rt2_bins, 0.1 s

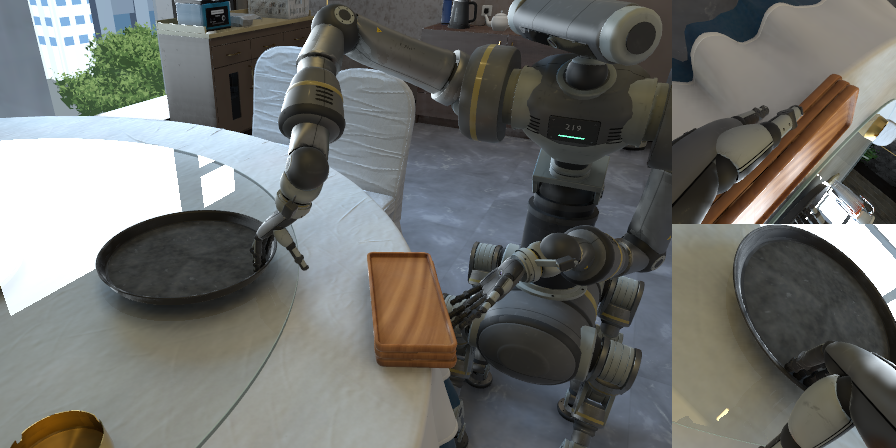R 650 -422 33, 2 26 -97, 12 -96 -26, 81, tips 13 -11 103, 18 90 104, 3 90 105, -10 90 102, -24 88 86. L 529 -105 36, 57 -72 39, -40 17 90, 41, tips 58 -73 73, 29 -122 79, 5 -132 81, -19 -125 78, -41 -104 69. Camera 1337 65 553, -78 -42 -46, -48 88 1

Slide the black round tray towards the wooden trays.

0 126 140 127 128 128 128 0 128 128 128 128 127 128 129 127 128 128 128 128 128 128 128 128 128 128 128 128 128 123 128 128 128 128 128 128 128 128 128 128 128 128 128 128 128
